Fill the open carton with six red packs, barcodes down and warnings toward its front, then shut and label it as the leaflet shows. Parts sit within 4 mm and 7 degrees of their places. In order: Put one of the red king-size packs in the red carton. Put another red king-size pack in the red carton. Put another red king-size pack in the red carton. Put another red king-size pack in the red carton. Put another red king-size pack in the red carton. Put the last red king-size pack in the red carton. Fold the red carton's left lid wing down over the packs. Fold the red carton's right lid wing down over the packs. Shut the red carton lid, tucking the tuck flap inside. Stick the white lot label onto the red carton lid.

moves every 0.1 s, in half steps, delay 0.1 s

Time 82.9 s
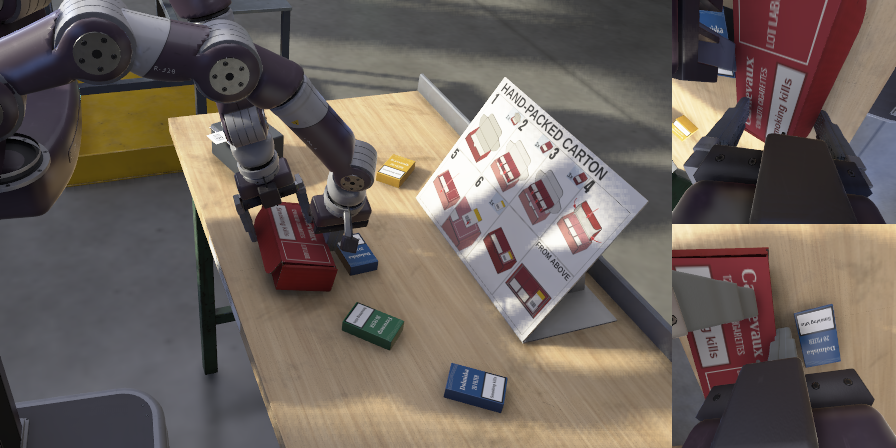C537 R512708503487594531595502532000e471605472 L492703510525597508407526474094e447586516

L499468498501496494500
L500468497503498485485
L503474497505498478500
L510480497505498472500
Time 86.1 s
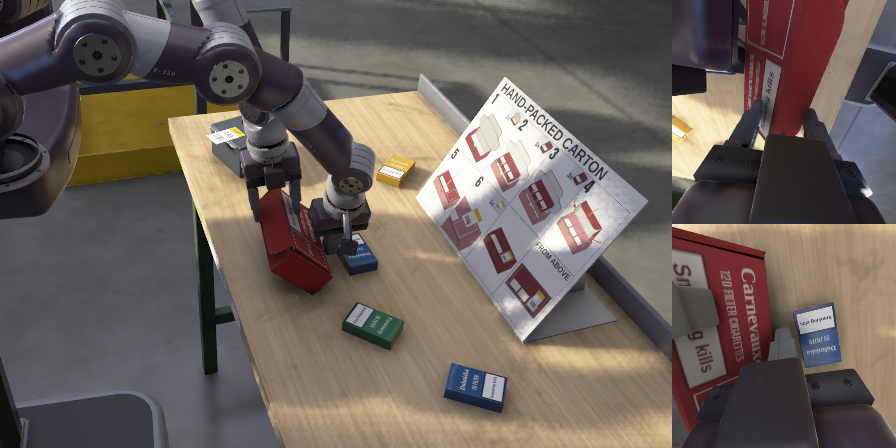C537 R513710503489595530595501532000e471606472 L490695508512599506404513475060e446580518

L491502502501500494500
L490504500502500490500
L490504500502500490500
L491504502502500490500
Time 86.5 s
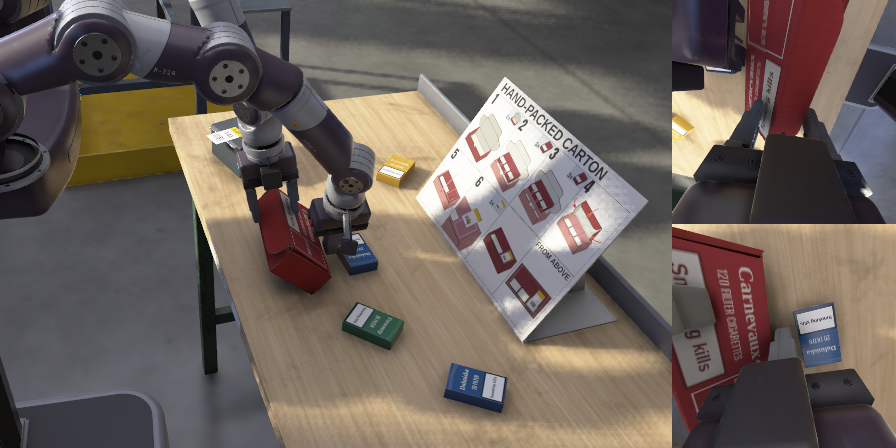C537 R513710503489595530595501532000e471606472 L489695508517598507405518475060e445579517

L494506502503500487500
L493506501503500487500
L492506499503500487500
L492508499501500489500
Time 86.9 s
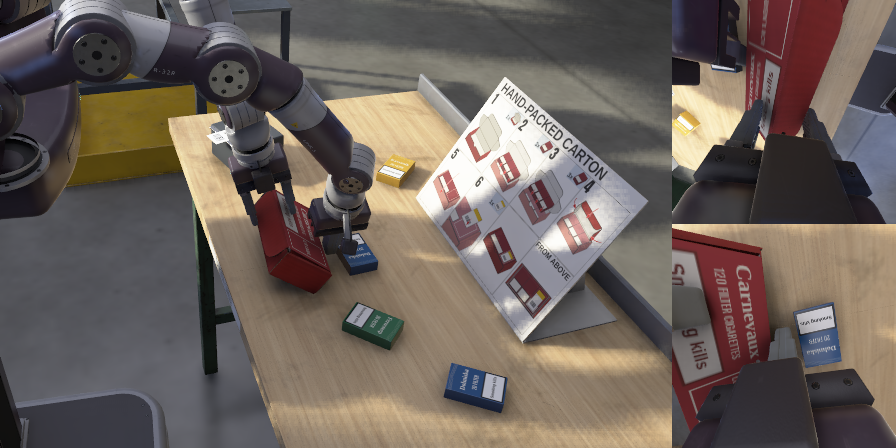C537 R513710503489595530595501532000e471606472 L488696508525596509407527475059e443579515

L493508501501500489500
L493508501501500489500
L493508501503500487500
L493508501504500489500
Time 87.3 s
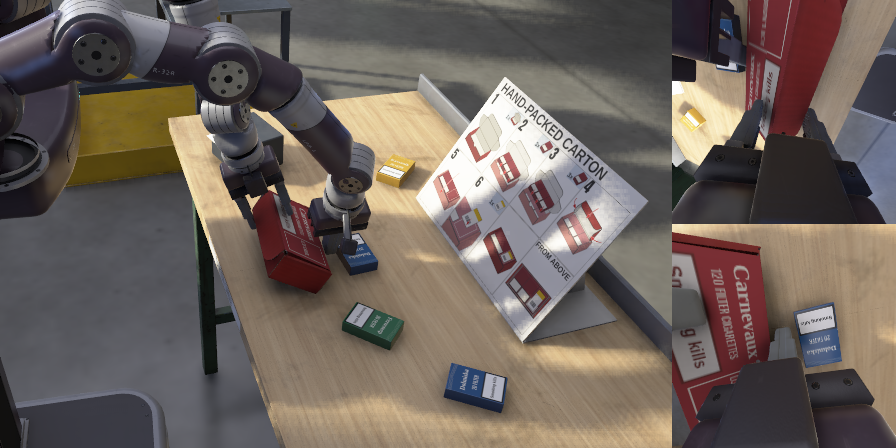C537 R513710503489595530595501532000e471606472 L487697508534593510410536476059e441580513

L494508502502500490500e497512490
L494510502501500489500e500512490
L496510501503500487500
L496510501504500489500
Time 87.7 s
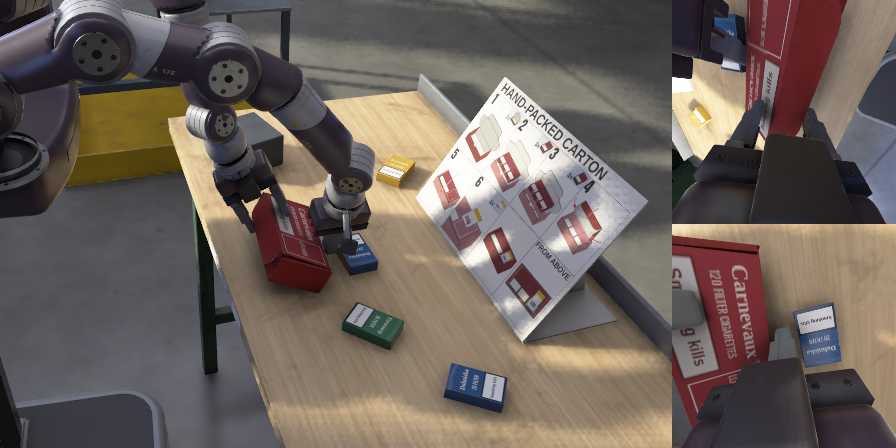C537 R513710503489595530595501532000e471606472 L486699508543590512414544476059e440582510

L496510501502502490500
L494510502502502490500
L497510503502500490500
L497510503502500490500
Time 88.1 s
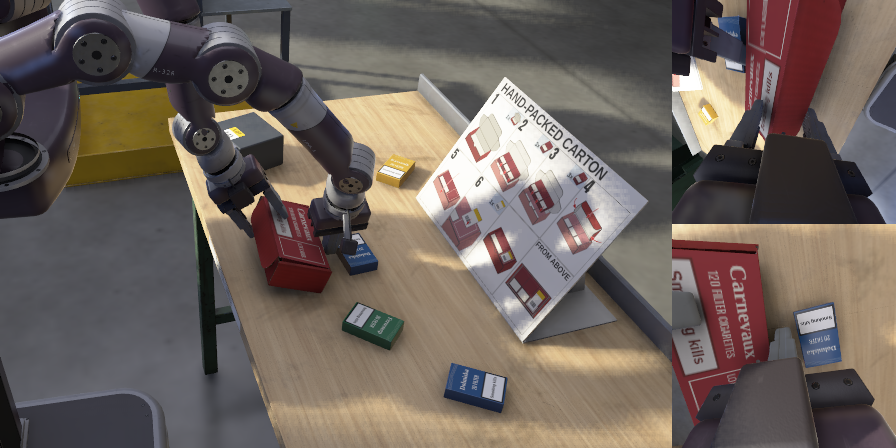C537 R512710503489595530595501532000e471606472 L486701507552585514418553478059e439585508

L497510503501500489500
L498512501502500490500
L498512501502500490500
L498508501502500493500
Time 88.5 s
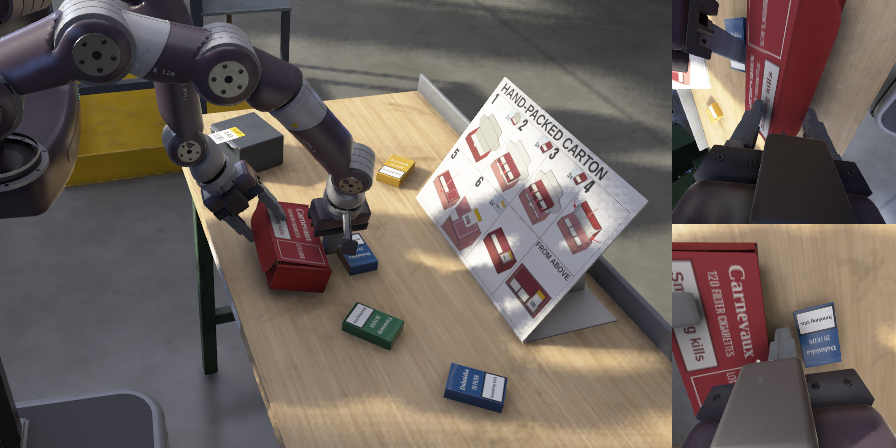C537 R513710503489595530595501532000e471606472 L485702507558580516423560478059e438590506

L498506501
hold
L500502503498502501500
L500502503
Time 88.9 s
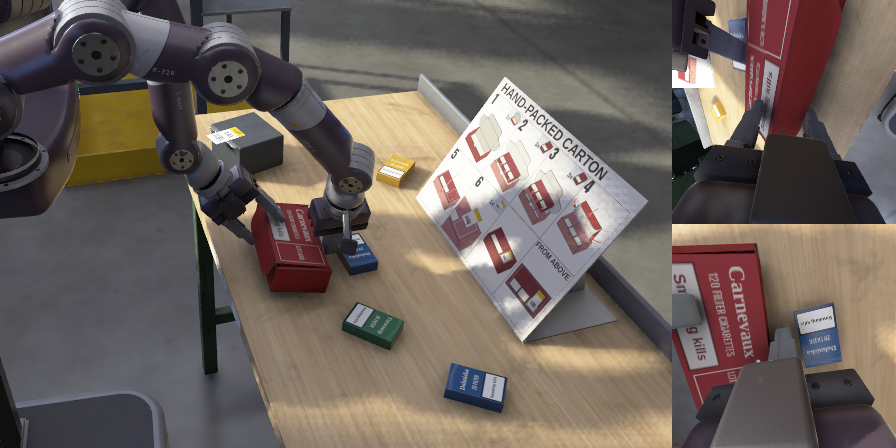C537 R512710503489595530595501532000e471607472 L485703507561578516425563479059e438591505

hold
hold
L498506501500500497500
L498510501502500493500
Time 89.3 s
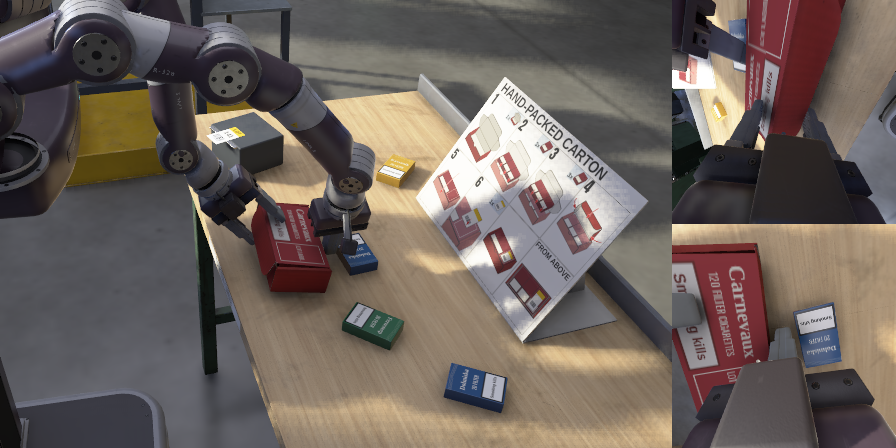C537 R513710503489595530595501532000e471606472 L485703507562577516426564479059e437592505

L498512501502500490500
L500512503501500492500
L500510503501500492500
L500510503502500493500
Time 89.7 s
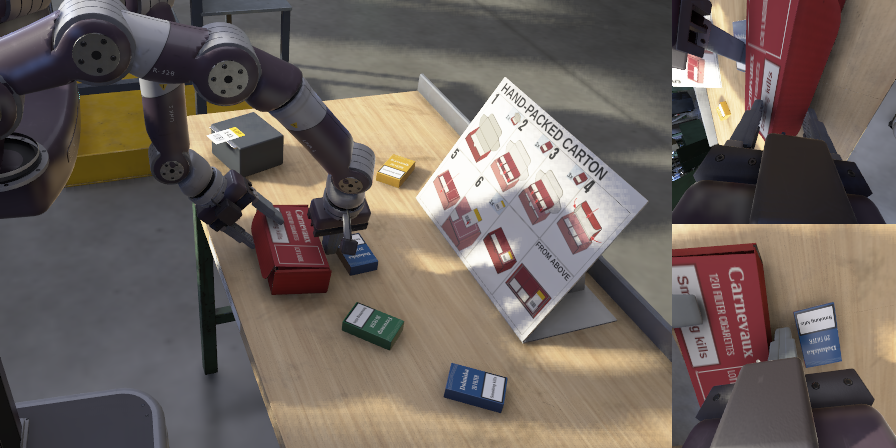C537 R513710503489595530595501532000e471606472 L485705507568571517432570481059e437596502

L500508503502500496500
L500506503500500497510
L501502504500500500507
L503496503
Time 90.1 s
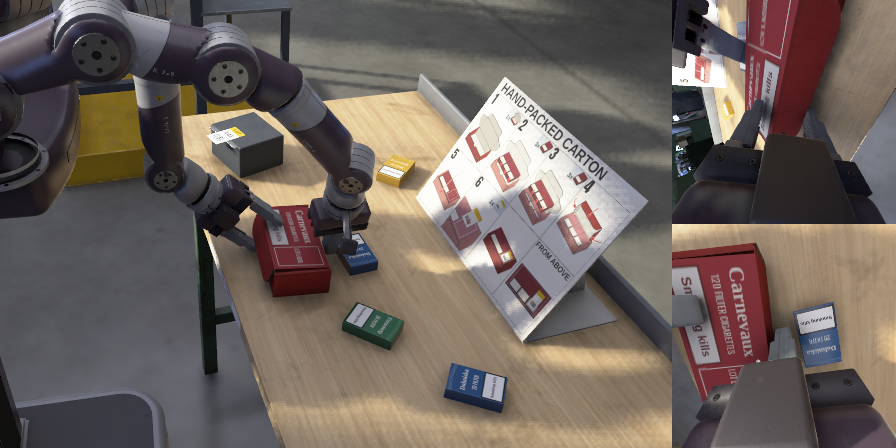C537 R513710503489595530595501532000e471606472 L485706507572567518435574482069e436599502

L497486500499504506500
L489478496498506510510
L487474497497504513500
L489474499496502517510
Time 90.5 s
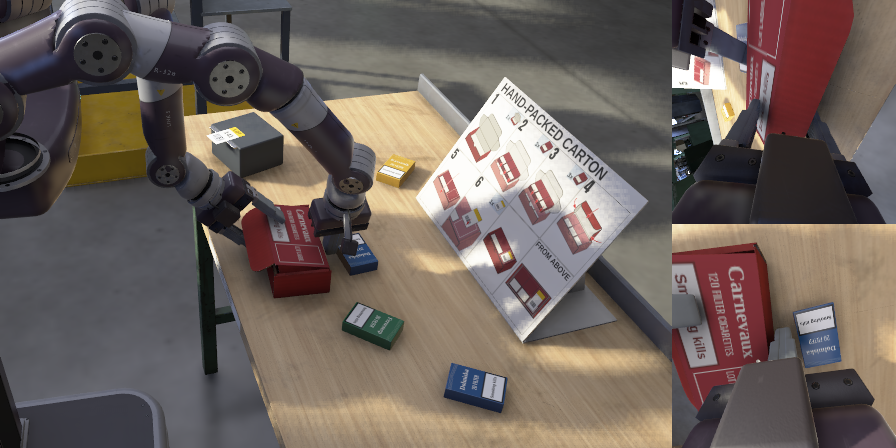C537 R513710503489595530595501532000e471606472 L484703507568572516430569483077e436593503

L492474499494500521500
L492476499495500522508
L492480499495500522500
L491482502495500525500
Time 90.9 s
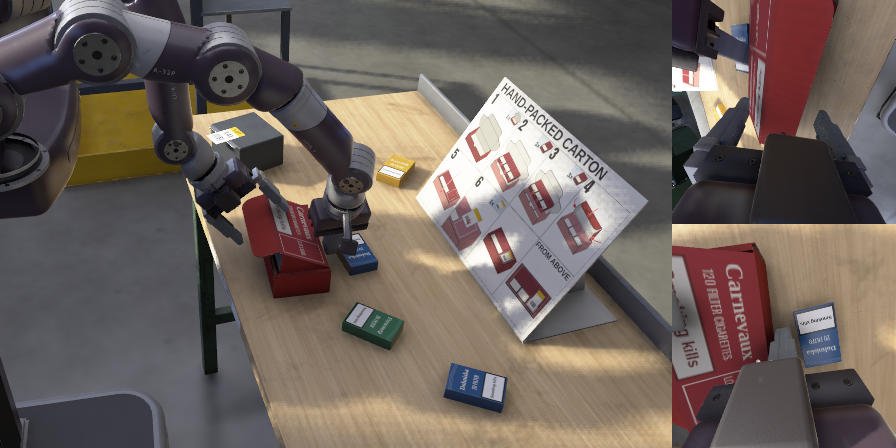C537 R513710503489595530595501532000e471606472 L483699507558581513421559481094e436584507

L493482501495498525500
L497484503495498522500
L501486502495500522500
L504490502495500522500
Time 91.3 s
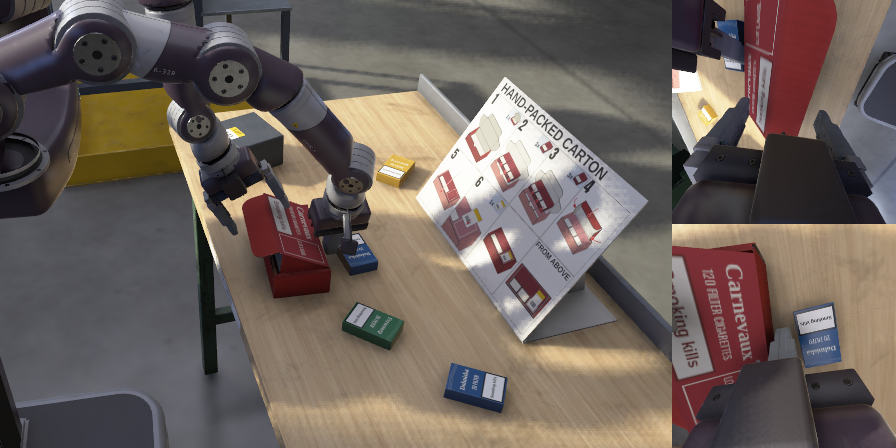C537 R513710503489595530595501532000e471606472 L482695507543590510413544479094e438577511

L503494500496500514500
hold
hold
L496498501500500500500
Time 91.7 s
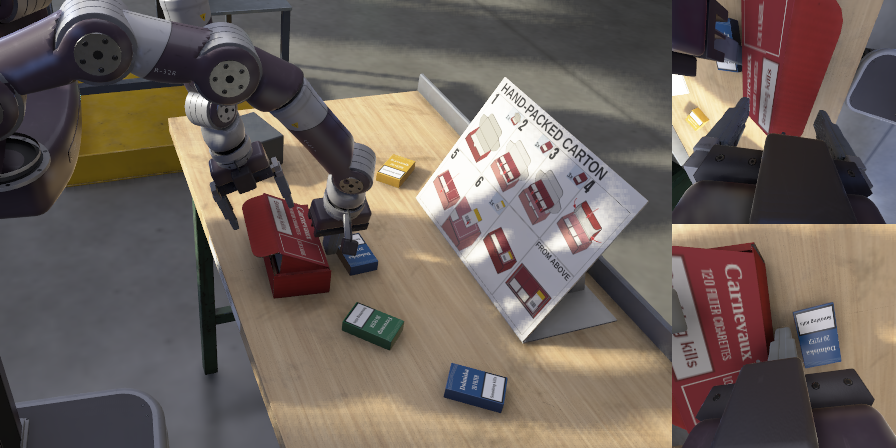C537 R513710503489595530595501532000e471606472 L483694507535593508409536478094e440576513

hold
hold
R493492498500508503500 L499500506499498508500
R486488496502516506500 L501500507497498513500
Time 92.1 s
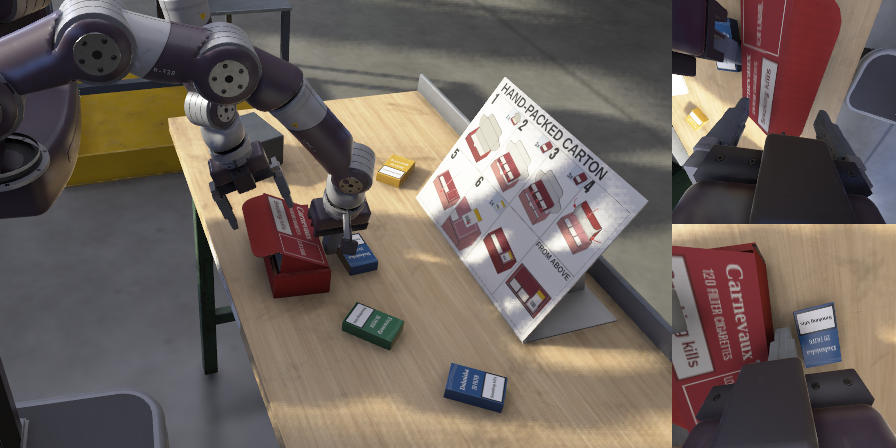C537 R512710503489595530595501531000e471606472 L483694507534594508409535478094e440576513

R487490497503512503500 L502502506497498515500
R489496499 L503502503497500515500
L503502503496500517500
L504502502494500515500
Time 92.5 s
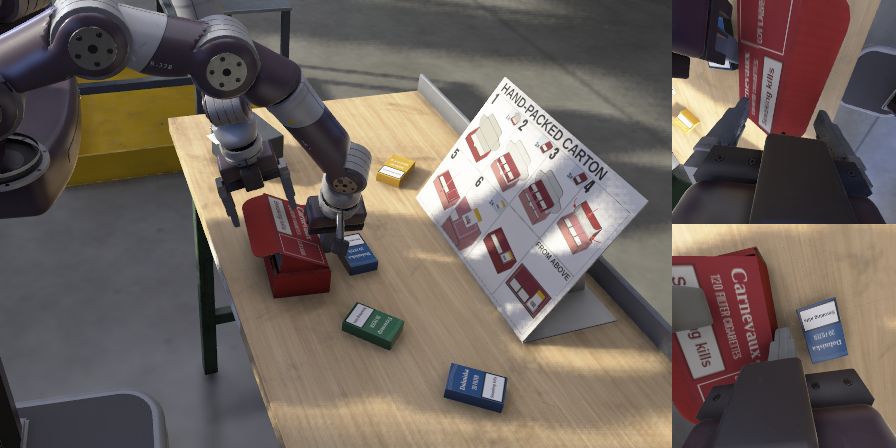C537 R511709502489594532597503525000e471603471 L484695508523597507406524476094e443577516

L504504502494500515500
L504506502495502512500
L507510502496502508500
L510514502
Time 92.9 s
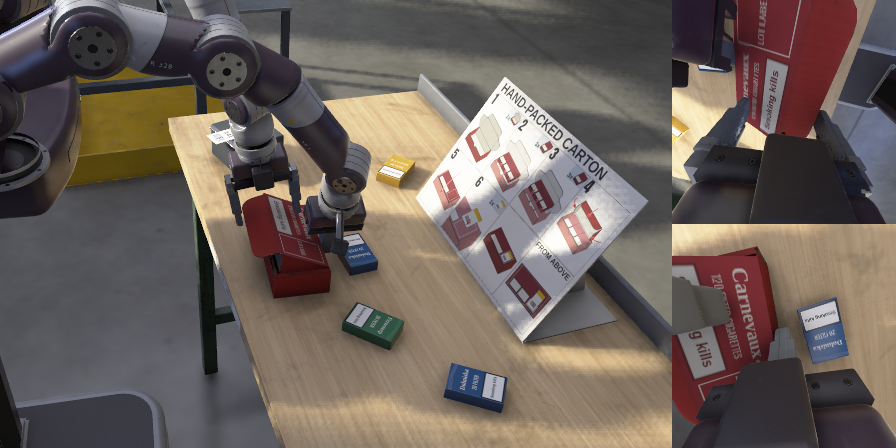C537 R511709502489594532597503525000e471603471 L486696508514599503404514476094e445580518

L508510504500500497500
L507506505501500492492
L507500505504500486500
L508498504504500483490
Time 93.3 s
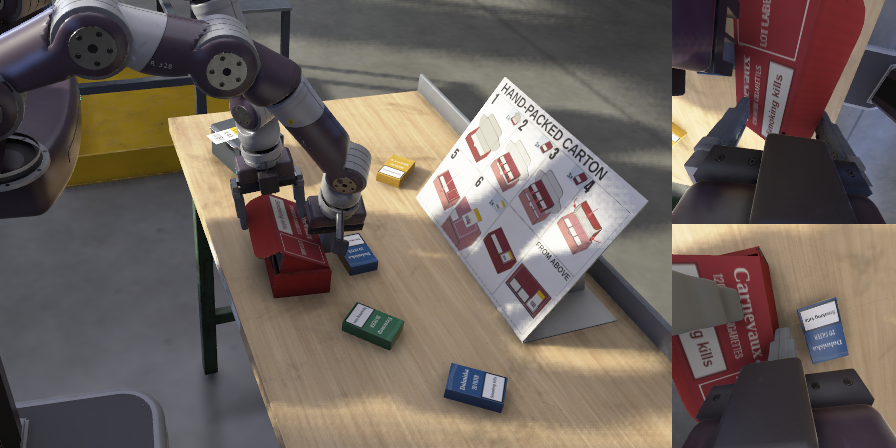C537 R511708502489594532597503525000e471603471 L488698509516599503404517476086e446581518

L508496504504498483500
L504498502504500483490
L505496503504500483491
R497498500500502500500 L501498502504500483490
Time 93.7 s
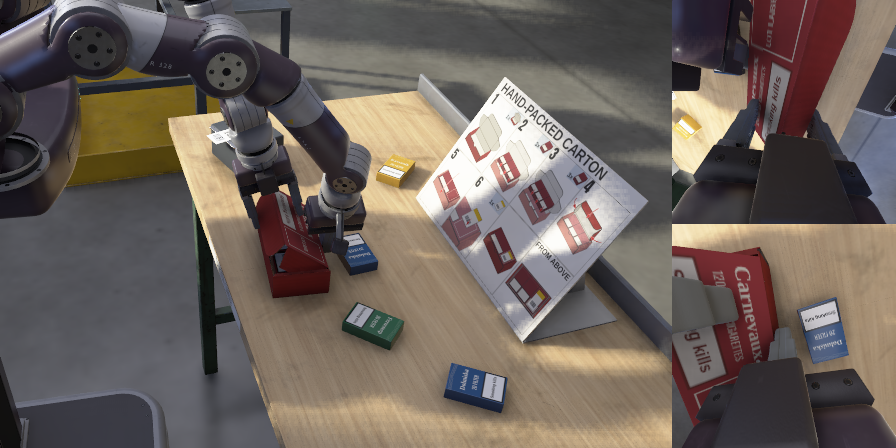C537 R511709502489594532597503525000e471603471 L490698509528596507407529477067e445580516

L500496503506500479490
L500496503505500475492
R498498501 L497498500503500479500
L497496497500500487500
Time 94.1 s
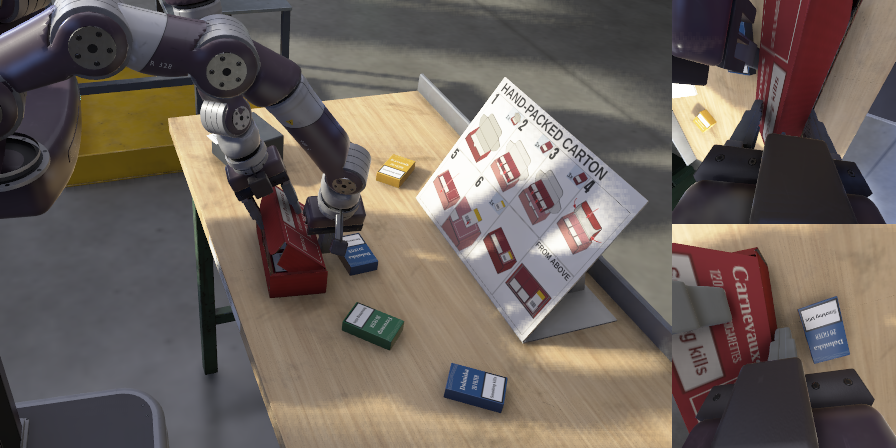C537 R510709502489594532597503524000e471603471 L491697509544589511413545478060e443581513

hold
hold
L500500503500500500495
hold
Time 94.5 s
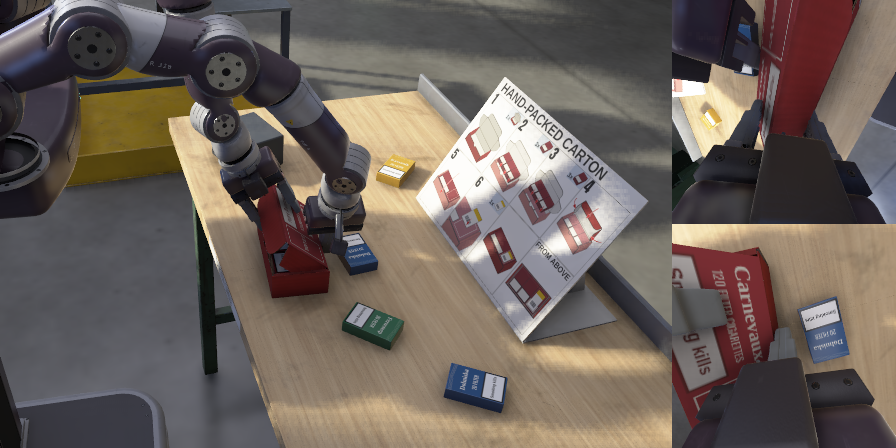C537 R511709502489594532597503524000e471603471 L491697509545588510414547478060e443581512

hold
hold
hold
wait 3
R498498501
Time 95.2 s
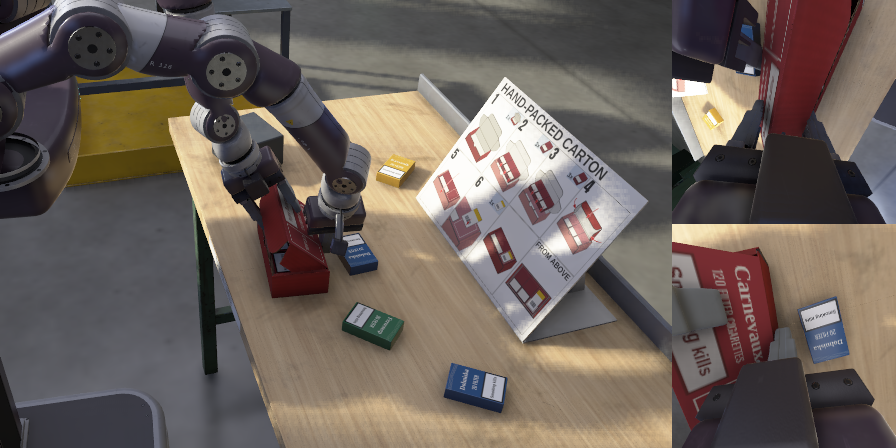C537 R511709502489594532597503524000e471603471 L491697509546588511415548479057e443581512

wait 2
L501504504497502515505
L505506506495504525500
R498498501 L509508505494504524500
L508508504494502515500
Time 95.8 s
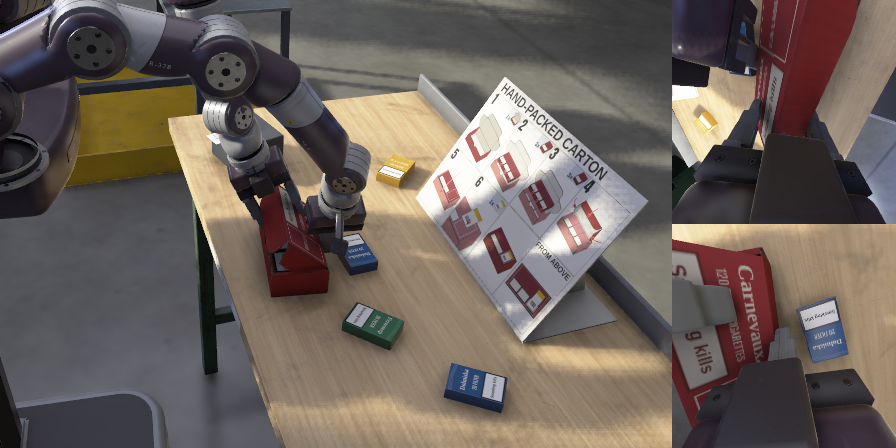C537 R511708502489594532597503524000e471603471 L493697510536593508409537479063e445581515

L507510505496500514500
L505510503496500514497
L505510503496500514500
L503510503494500515496
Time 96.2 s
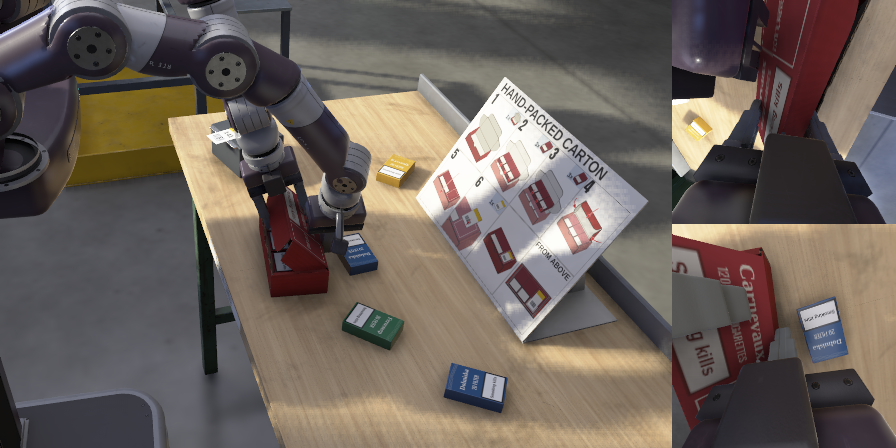C537 R511708502489594532597503524000e471603471 L495698510528596507406529479061e447583518

L497510500495500512500
L492508499495500509500
L489506499
L487506500
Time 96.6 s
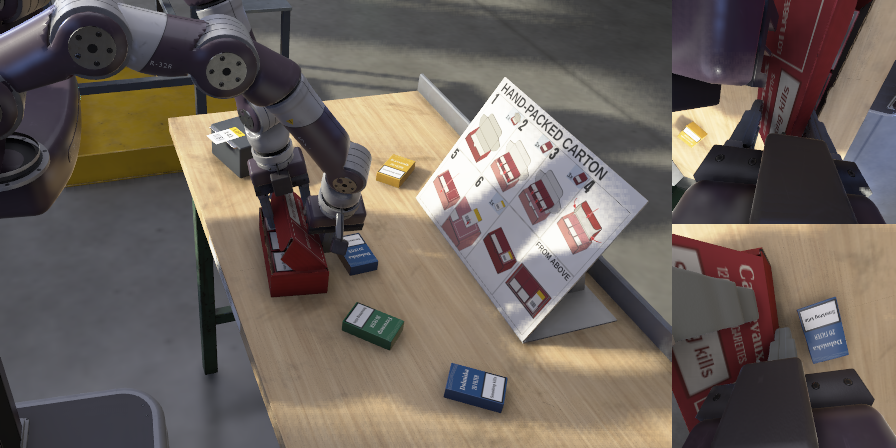C537 R511708502489594532597503524000e471603471 L496699510523597505405523479060e447584519

L486506499
L483504498
L482504500
L482504500500500503497
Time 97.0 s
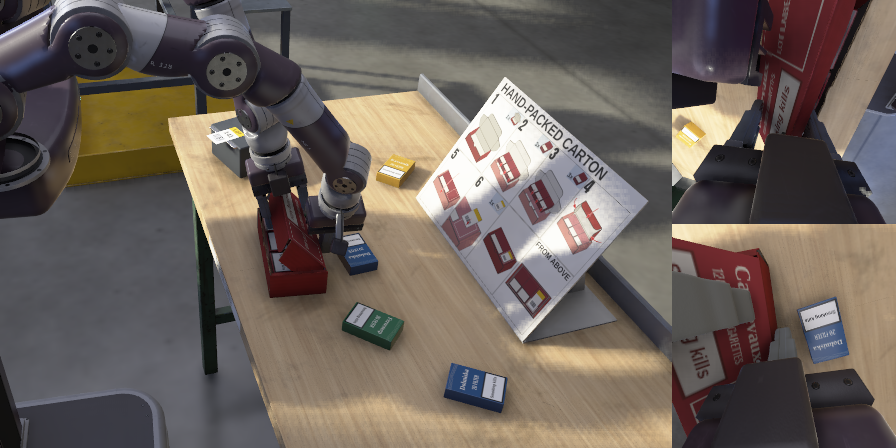C537 R511709502489594532597503524000e471603471 L494699510523597504405523479059e447583519

L484502500
L486502499498500504493
L487504500
L486504502
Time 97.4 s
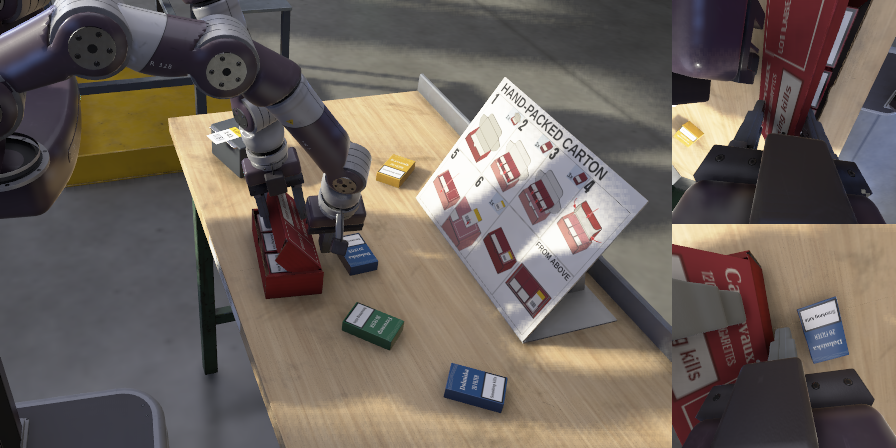C537 R511709502489594532597503524000e471603471 L493698509522597504405523479054e447583518

hold
hold
hold
R489498499
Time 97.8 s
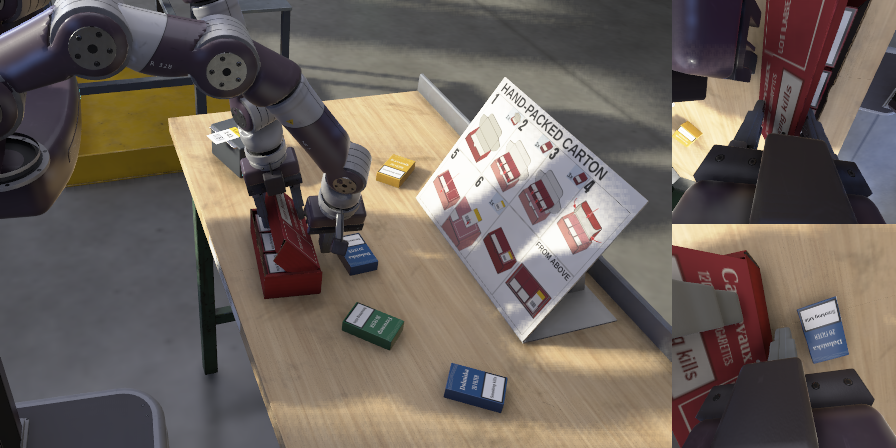C537 R511709502489594532597503524000e471603471 L493698509522597504405523479053e447582518

R482498497 L491504502500500503506
R483498498 L488502502501500507500
R489498499 L487502500499500511500
hold
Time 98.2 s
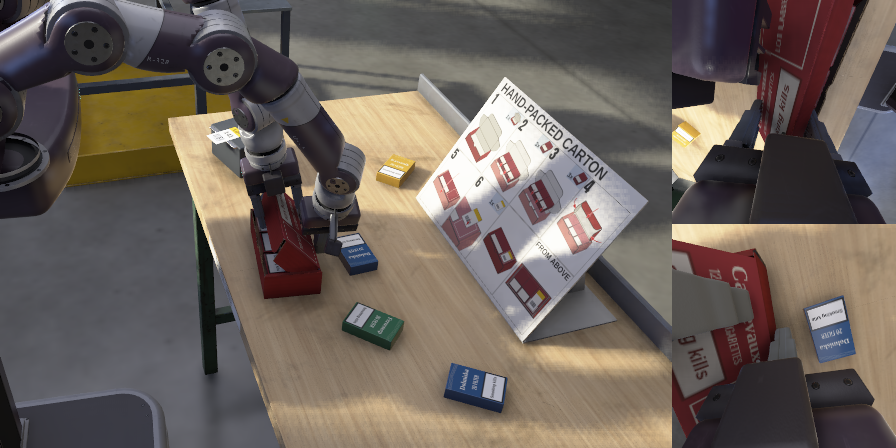C537 R508708502489594532597503524000e470602471 L492698509519598504404519479061e447583519

L492504499
hold
L490506500
L490506500499500506500
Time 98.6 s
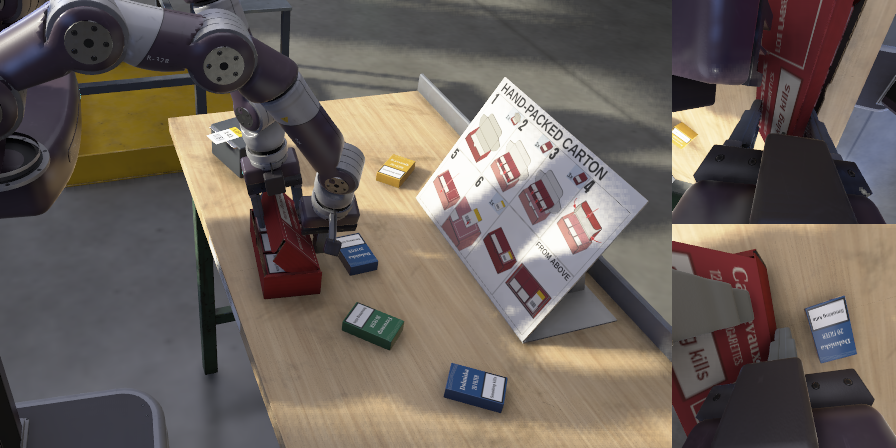C537 R508708502489594532597503524000e470602471 L492699509518598504404519479061e447583518

L489508499
L489508499498500507500
L490508500499500508500
L490508500499502508500
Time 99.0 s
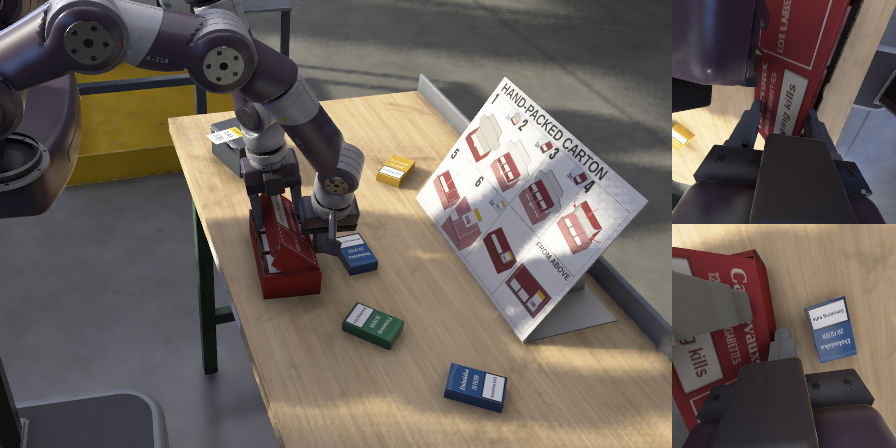C537 R508708502489594532597503524000e470602471 L491699509516599503404516478060e447583519

hold
L493506501499500506500
L496504501
L496502501500500503497
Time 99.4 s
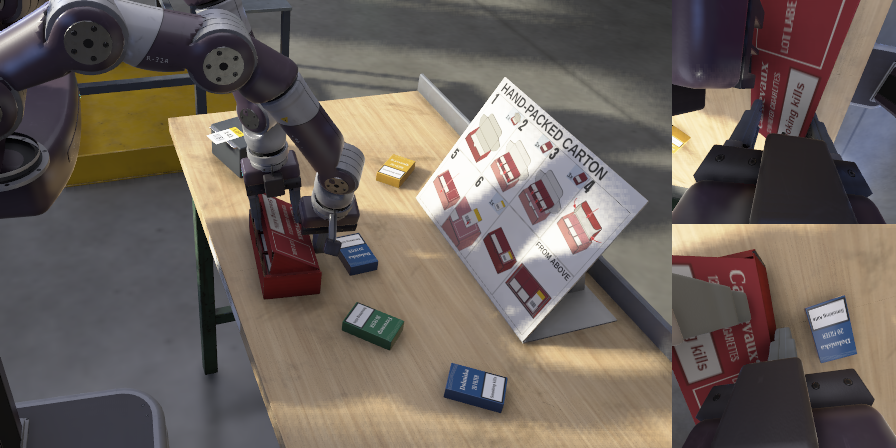C537 R508708502489594532597503524000e470602471 L490700509513599503403513479060e447584519

L496502501498500501509
L496502501
hold
hold
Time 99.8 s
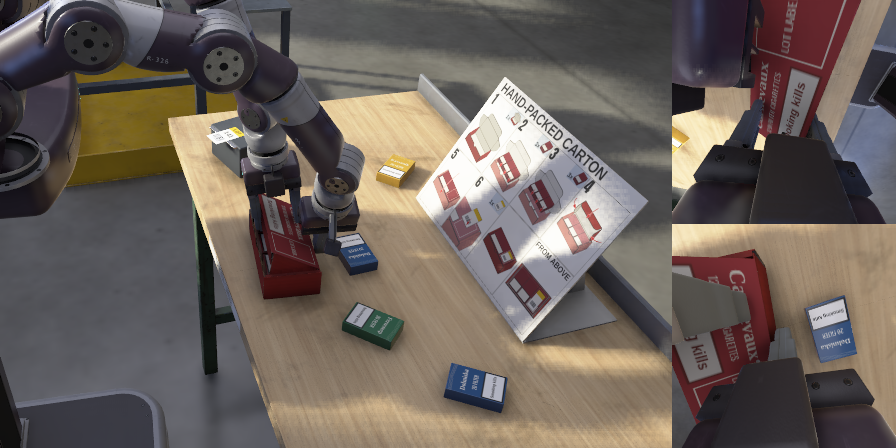C537 R508708502489594532597503524000e470602471 L490700509513599502403513478060e447584519

hold
R494498499 L495500504505500493500
R492498499 L491498502505500488500
L487496500504500489500
R496498501 L485496497504500492500
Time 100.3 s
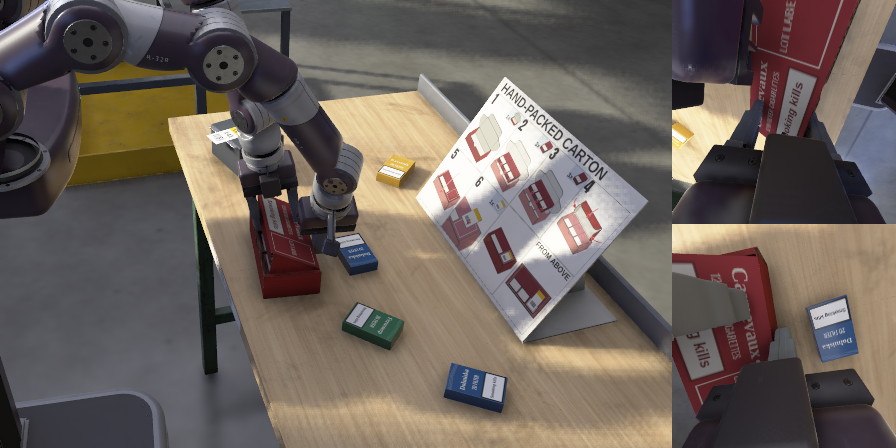C537 R507708501489594532597503524000e470601471 L489700509520598505404521479060e446582517

L489498499502500499500
L493500498498500504500
L494502499496500508500
L494502499498500510500
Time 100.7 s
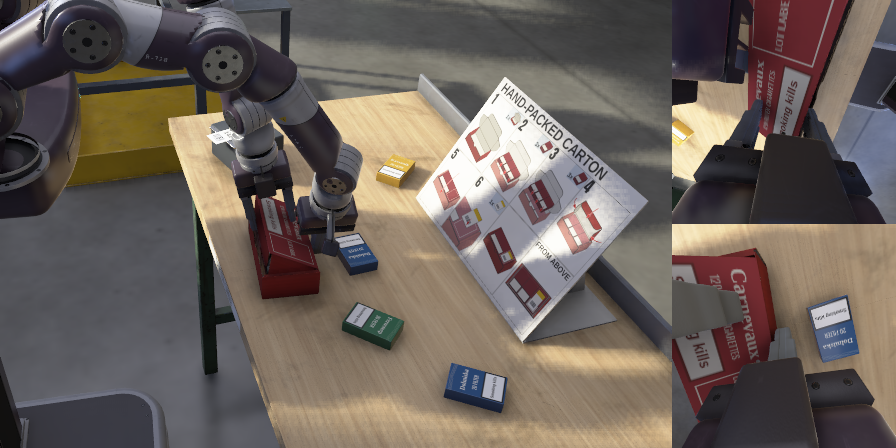C537 R507708502489594532597503524000e470601471 L488699508518598505404519479060e446582517

L493504501498500510500
L493504501498500510500
L493504501497500513500
L493506501497500513500
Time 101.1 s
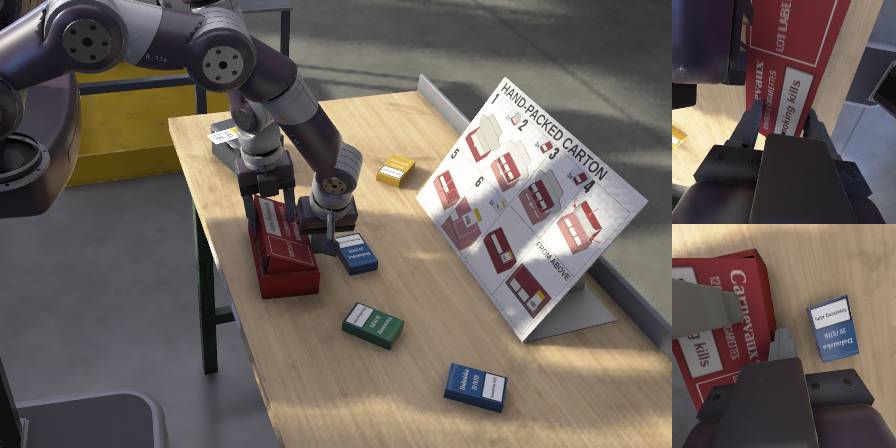C537 R507708502489594532597503524000e470601471 L488699508511599503403512478060e447583518

L493508501
hold
hold
L493508501501500504514
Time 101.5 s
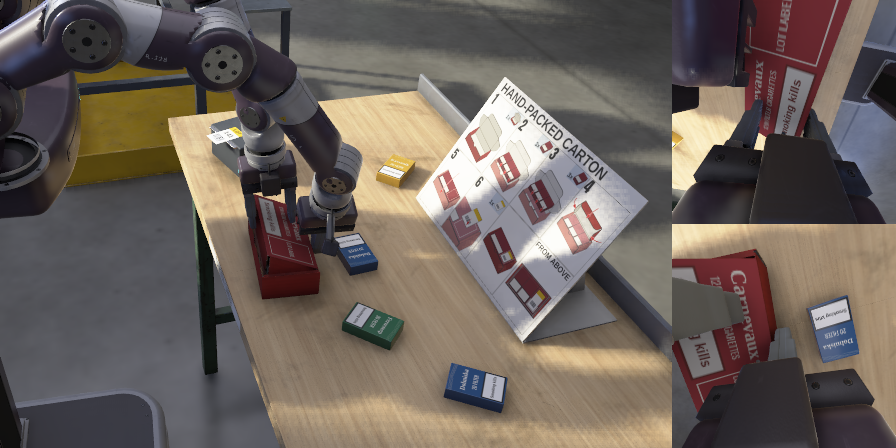C537 R507708502489594532597503524000e470601471 L488699508510600503403510478060e447583519

hold
hold
hold
L496500501498500501500
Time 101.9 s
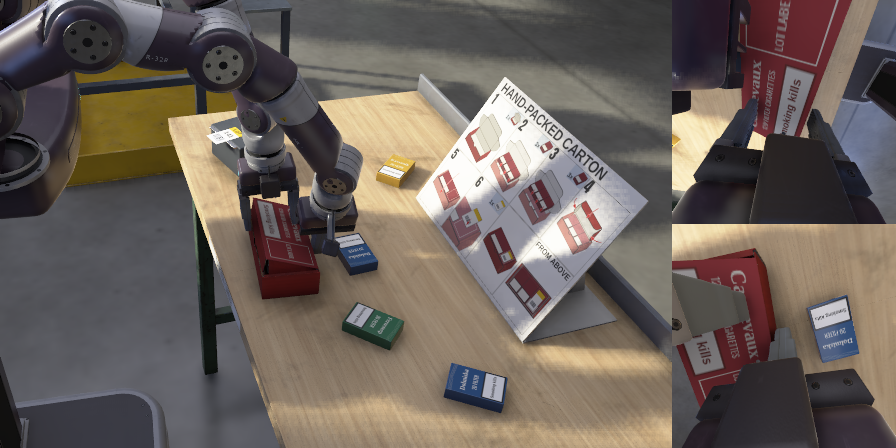C537 R507709501489594532597503524000e470601471 L487700508508600503403509478074e447584518

hold
L496500501500500503500
L496502501499500508500
L496504501497500513500
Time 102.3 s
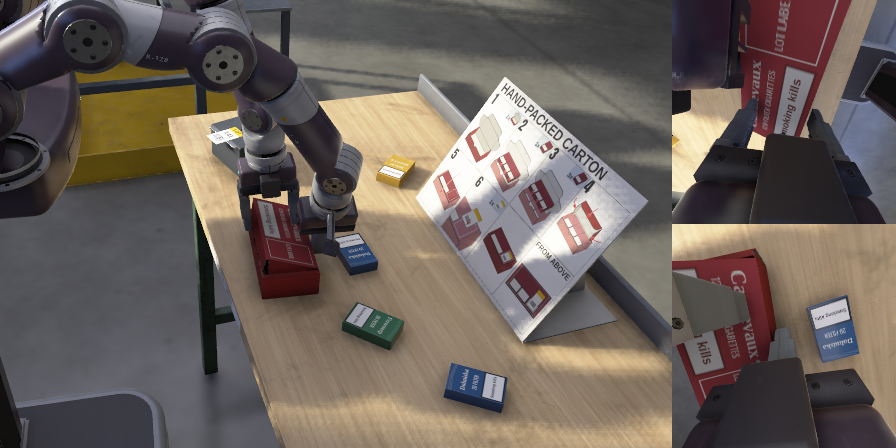C537 R507709501489594532597503524000e470601471 L487700508506600502403506478074e448585519

L496504501497500513500
L496504501498500510500
hold
hold
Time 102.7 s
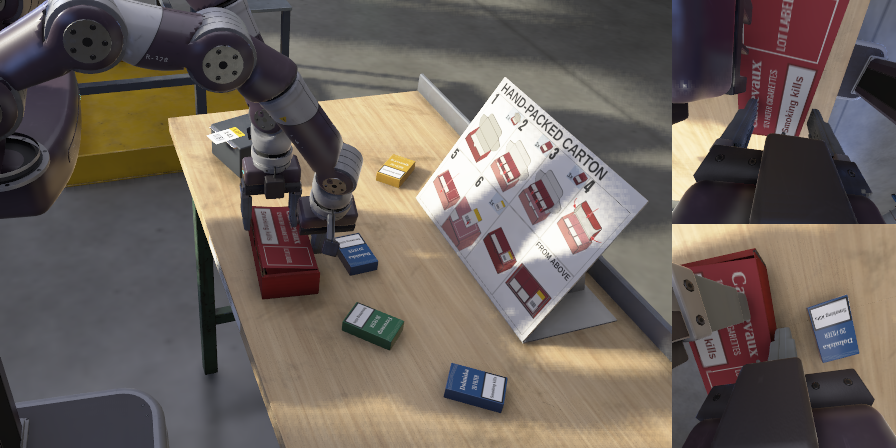C537 R507709501489594532597503524000e470601471 L487701508499600501402499478073e449587520

hold
L483496498
L469492494499500498500
L465494492
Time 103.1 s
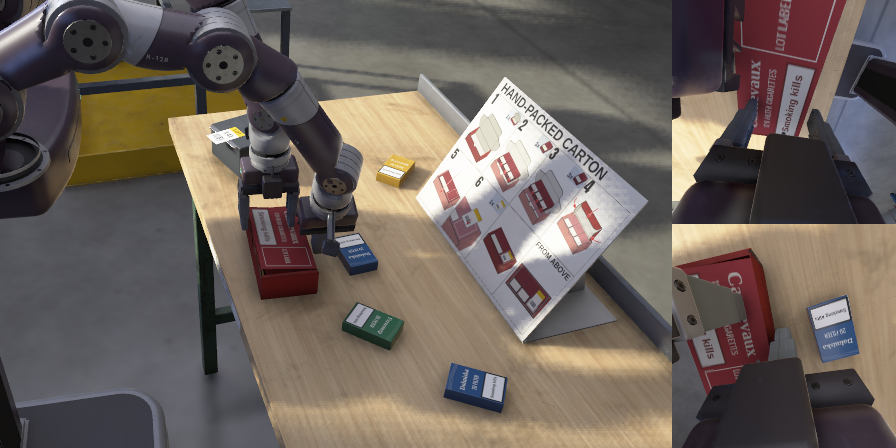C537 R507709502489594532597503524000e470601471 L484700508500600500402500478074e448584519

L466498494
L479504497
L492508499
L496514501
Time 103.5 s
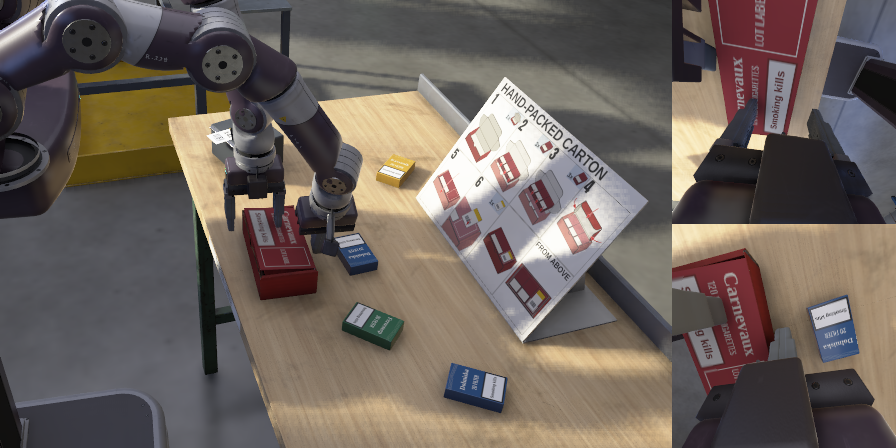C537 R507708502489594532597503524000e470601471 L480701507500600500402500478074e447583518

L496512501
L496508501
hold
hold
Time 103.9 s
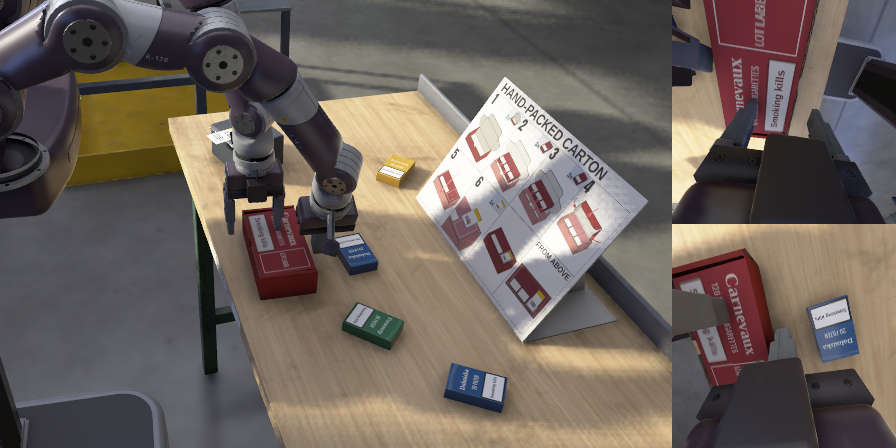C537 R507708502489594532597503524000e470601471 L480702507501600500402501478074e447584518

hold
R502468490 L496474501
R505438478496500498500 L491448508
R506432466482498494500 L461442538498496494500
R502444462467498488500 L424452571495490488460
